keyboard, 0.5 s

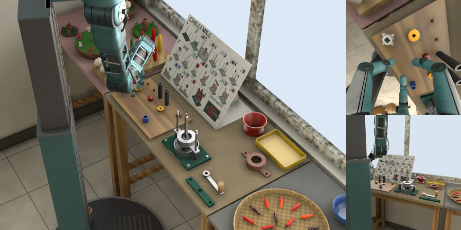R -165 1513 1782, 2 100 -4, 93 -4 -37, 45, tips 0 -31 152, 27 15 152, -26 15 152. Base. Camera 1590, 0 68 73, 100 0 0

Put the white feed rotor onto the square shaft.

> a41 f9 w46 i2 q8 j1
